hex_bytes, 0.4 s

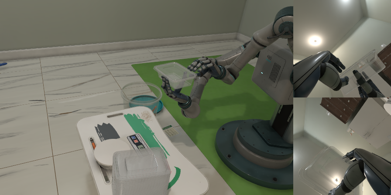R 148 455 928, -3 -100 6, -89 0 -45, 93, tips 15 -10 122, 22 101 120, 4 100 123, -13 103 121, -29 103 97. L 220 427 928, -85 28 -45, 27 96 8, 21, tips 15 -30 122, 21 -67 123, 4 -65 123, -12 -66 119, -27 -65 107. Camera 1002, 3 52 85, 100 -6 0

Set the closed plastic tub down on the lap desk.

80080080080080080021A8008008008008008008008008008008008008008008007FB7FB7FD8077F1808EFF8027A980180085D7F480086C80180085E8007FF83B801
